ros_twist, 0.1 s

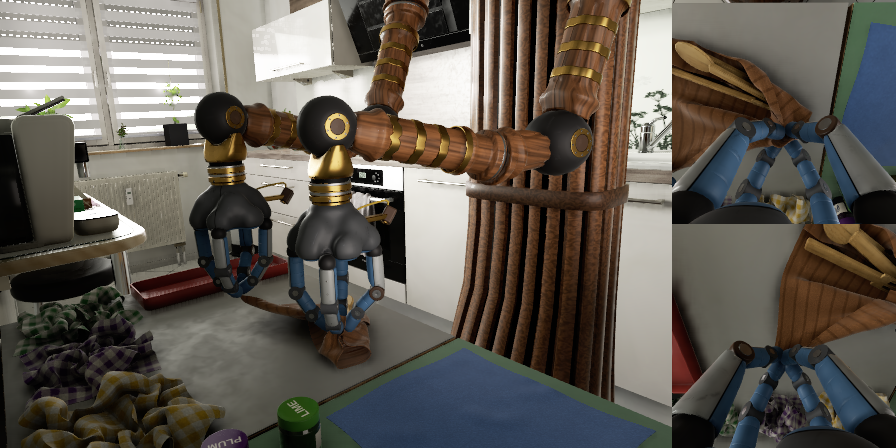R 705 -75 833, 0 0 -100, 71 70 0, 7, tips 0 -14 177, 7 -1 174, 0 13 175, -10 1 175. L 639 118 812, 0 0 -100, -70 71 0, 11, tips 0 16 176, 12 1 174, 0 -15 175, -12 0 174. Base. Camera 1007 630 1100, -58 -79 -22, -80 60 -5

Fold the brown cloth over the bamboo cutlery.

right_twist: {linear: {x: 0.000, y: 0.000, z: 0.000}, angular: {x: 0.00, y: 0.00, z: 0.00}}
right_gripper: {position: 0.000}
right_thumb: {thumb_x: 0.000, thumb_y: 0.000, thumb_z: 0.000}
right_index: {index_x: 0.000, index_y: 0.000, index_z: 0.000}
right_middle: {middle_x: 0.000, middle_y: 0.000, middle_z: 0.000}
right_ring: {ring_x: 0.000, ring_y: 0.000, ring_z: 0.000}
left_twist: {linear: {x: -0.003, y: 0.003, z: 0.008}, angular: {x: 0.00, y: 0.00, z: 0.00}}
left_gripper: {position: 0.023}
left_thumb: {thumb_x: 0.000, thumb_y: 0.022, thumb_z: 0.010}
left_index: {index_x: 0.041, index_y: 0.000, index_z: 0.012}
left_middle: {middle_x: 0.000, middle_y: -0.041, middle_z: 0.021}
left_ring: {ring_x: -0.051, ring_y: 0.000, ring_z: 0.021}
cmd_vel: {linear: {x: 0.000, y: 0.000}, angular: {z: 0.00}}
